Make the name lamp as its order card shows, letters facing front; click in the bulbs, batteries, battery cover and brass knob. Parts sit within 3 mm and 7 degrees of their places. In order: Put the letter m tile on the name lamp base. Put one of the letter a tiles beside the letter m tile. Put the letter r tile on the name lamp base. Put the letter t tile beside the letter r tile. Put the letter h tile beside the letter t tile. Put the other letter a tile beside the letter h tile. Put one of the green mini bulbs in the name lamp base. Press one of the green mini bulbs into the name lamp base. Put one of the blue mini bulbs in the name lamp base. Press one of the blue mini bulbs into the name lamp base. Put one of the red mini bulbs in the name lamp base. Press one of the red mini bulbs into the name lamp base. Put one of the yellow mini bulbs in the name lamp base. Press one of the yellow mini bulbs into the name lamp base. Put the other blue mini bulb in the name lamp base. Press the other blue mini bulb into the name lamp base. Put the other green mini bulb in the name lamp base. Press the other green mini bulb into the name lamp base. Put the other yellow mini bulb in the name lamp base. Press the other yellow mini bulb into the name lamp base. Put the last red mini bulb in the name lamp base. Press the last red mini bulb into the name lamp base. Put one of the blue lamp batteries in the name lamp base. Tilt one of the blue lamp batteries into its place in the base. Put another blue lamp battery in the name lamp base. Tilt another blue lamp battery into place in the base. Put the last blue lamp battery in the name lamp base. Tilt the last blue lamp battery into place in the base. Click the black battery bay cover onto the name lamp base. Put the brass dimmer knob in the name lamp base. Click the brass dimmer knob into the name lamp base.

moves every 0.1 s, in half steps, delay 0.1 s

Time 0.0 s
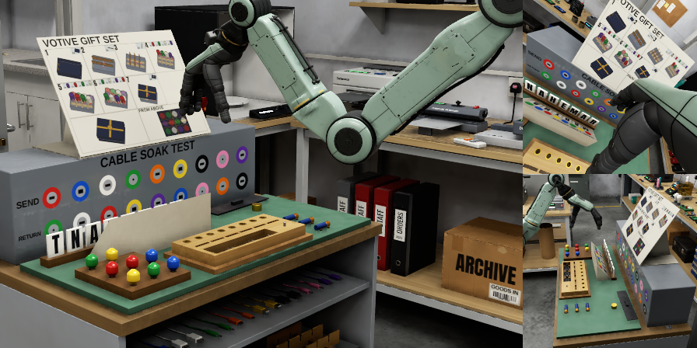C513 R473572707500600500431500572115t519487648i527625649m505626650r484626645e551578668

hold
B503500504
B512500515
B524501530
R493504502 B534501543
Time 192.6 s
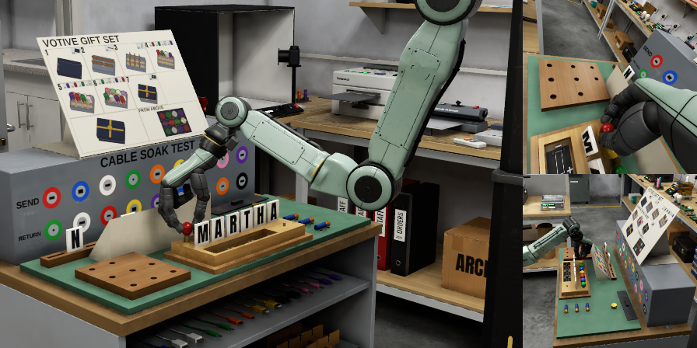C513 R464630686509599489401508493015t520539649i531572650m508574650r487552567e563602669

hold
hold
R500508500t501507499i499496499m500497499
R500514500t499500500i500499500m500499500
R500510500t500499500i500501500m500501500
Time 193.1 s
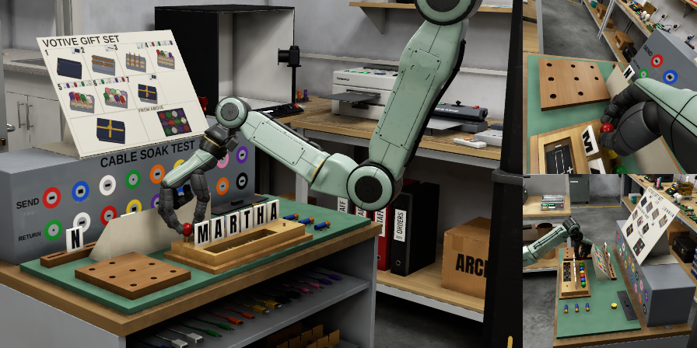C513 R464631686509599489401508493015t520539649i531572650m508574650r487552567e563602669

hold
R500496500t500500499i500501500m500501500
R500490500t500499500i500502500m500501500
R499482498502496499500t500495500i500506500m500505500r500500501
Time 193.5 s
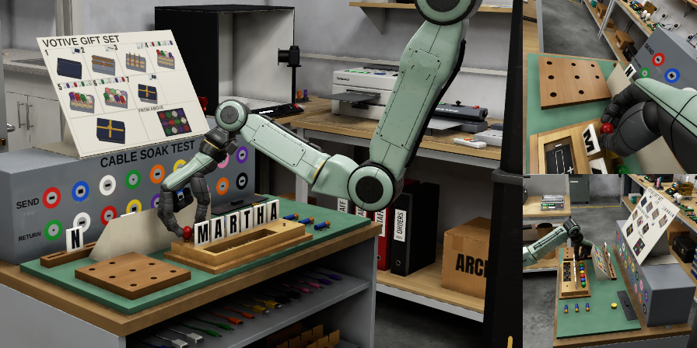C513 R464632686509599489401508493018t520537649i532574650m508576650r487552567e563602668

R495476496506492500500i499506500m500506500r500498505
R487482496509490498500t500497500m500503500r500499506
R478494496511486497500r500499506
R476500495511484497500m500499500r500499506
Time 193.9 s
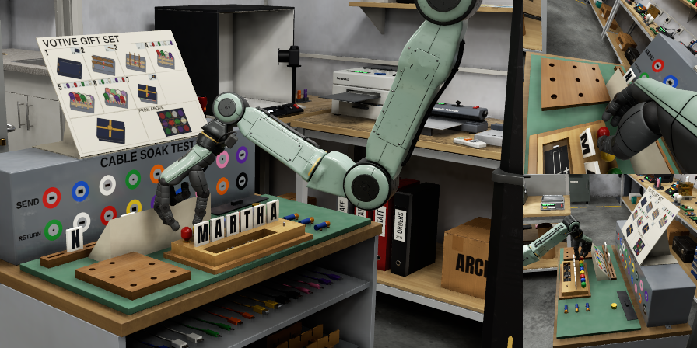C513 R463628685510599494401509488029t519532649i531580650m509581650r487551572e560601669

R483500495511486499500r500498505
R492498498506492500500r500498504
hold
R500500500
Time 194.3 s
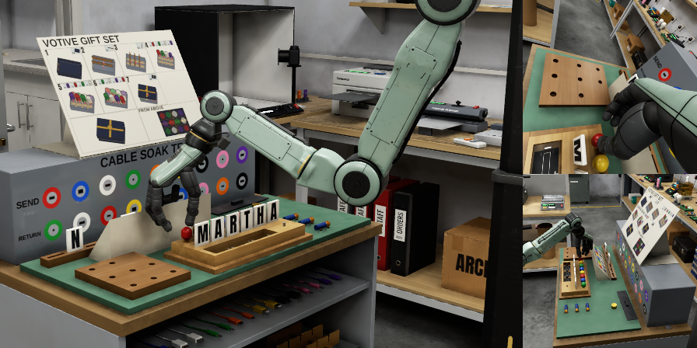C513 R459628685512599502403512479028t519532649i531580650m509580650r487549578e556600669

Rr500500501
hold
hold
R500502500
R500508500
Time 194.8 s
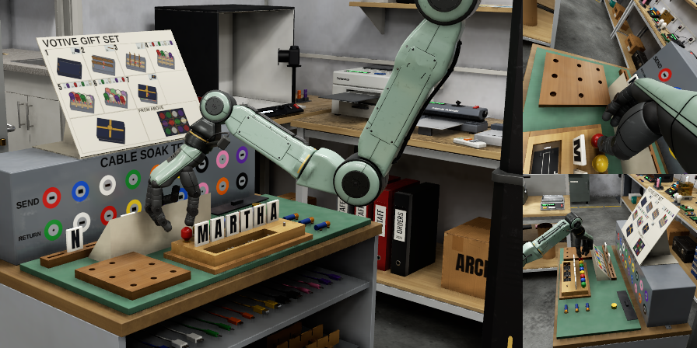C513 R459628685512599502403512479028t519532649i531580650m509580650r487548580e556600669

R500516500
R500522500
R502530499t500501500
R502538499
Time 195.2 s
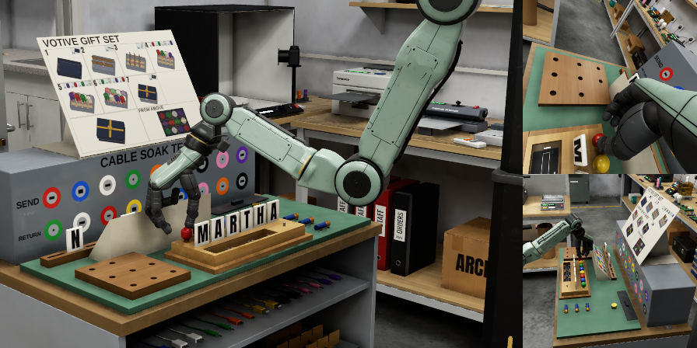C513 R459629685511599502403512479029t519532649i531580650m509580650r487548580e556600669

R502540501
R500538500
R500524500t501502501
R500508500
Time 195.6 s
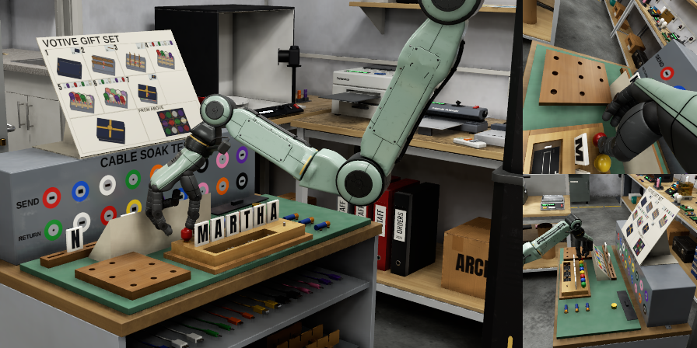C513 R459630685512599503403512480029t519532648i531580650m509580650r487548580e556600669

R500496500
R500486500t502502501
R500486500
Rt501500500
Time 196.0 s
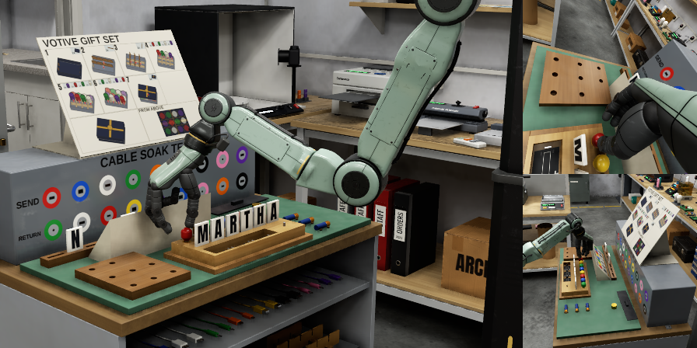C513 R459628685512599503403513479028t520533649i531580650m509580650r487548580e556600669

Rt499499500
R500500500
R500498500
R505488504
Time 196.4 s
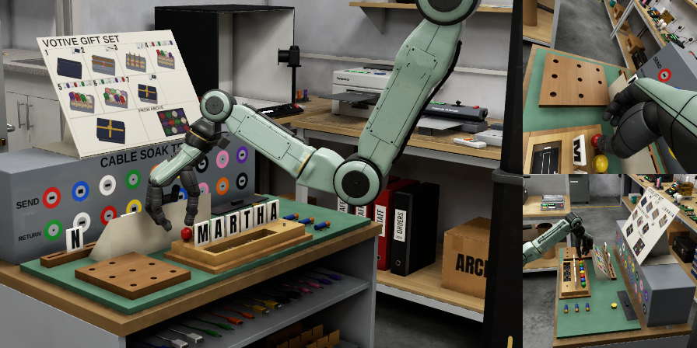C513 R459627685512599502403512479028t520533649i531580650m509580650r487548580e556600669

R514478508501498502500
R532476520505494506500
R551480532506488508500
R573482543507482512500
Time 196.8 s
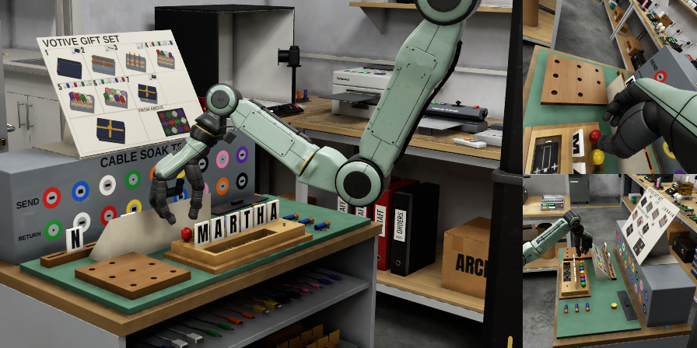C513 R461624686510599504403510478028t520533649i531580650m509580650r487548580e558600669

R584482553510480516500
R583486550511480514500
R576490546511482512500
R558494536508486509500
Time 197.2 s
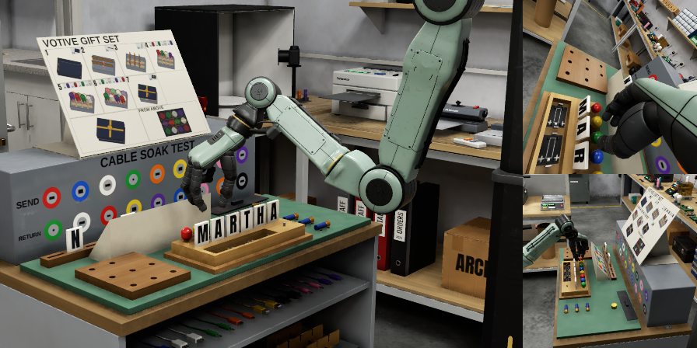C513 R479620698497599512407501464028t520533649i531580650m509580650r487548580e571604669

R540496527503492503500
R519498514
R505500504501500498500
hold
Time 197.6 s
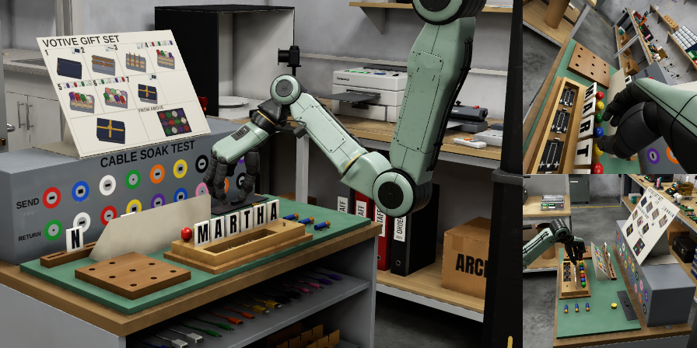C513 R488618704491599515409498458028t520533649i531580650m509580650r487548580e577606668

hold
Rt500498500i500502500m500499499
Rt500489501i499513502m499490493
Rt500473502i496529502m498478474
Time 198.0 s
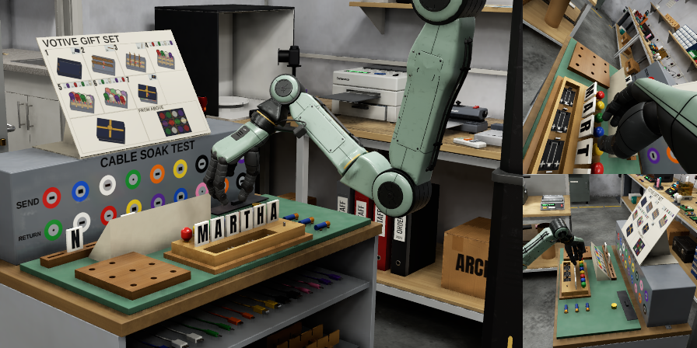C513 R488618704492598515409499458028t519532649i531580650m508580650r487548580e577606668

Rt500462499i494537499m499476456
Rt500466497i491530496m500484456
Ri493516496m501494472
hold
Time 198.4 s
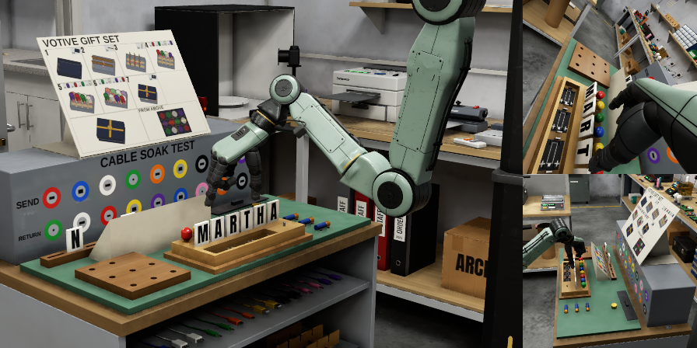C513 R488618704492599515409499458072t519495649i524620650m507553605r487548580e577605668

Rm501500494
Rm500501496
R510500507t500508501i499497501m500501497
R528502519501498502500t500511501i499493501
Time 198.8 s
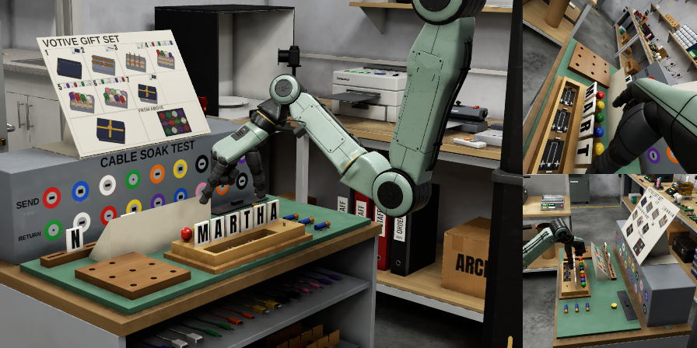C513 R488618704492599515409499458082t519487647i520625648m508552591r487548580e577605668

R549504531505492506500t500513501i500490502
R567504541508488509500t500511500i500490500
R581504549512484510500t500511500i500491500
R590506554516480511500t500511500i500490500
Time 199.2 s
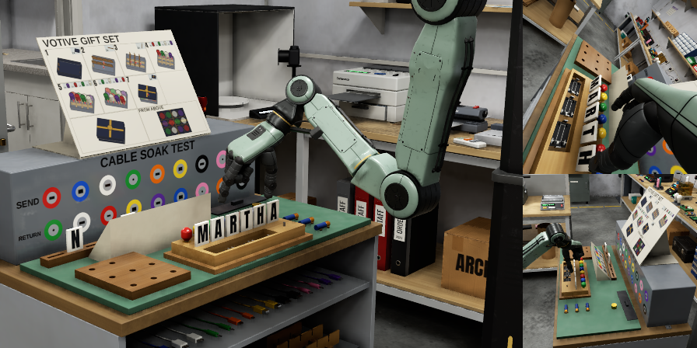C513 R498619710487597518412497453062t520502649i520614650m508552590r487548580e582606667

R593508557517480511500t500507500i500490500
R593510559517480511500t500505500i500489500
R593514559517480511500t500503500i500496500
R593520559518480510500t500499500
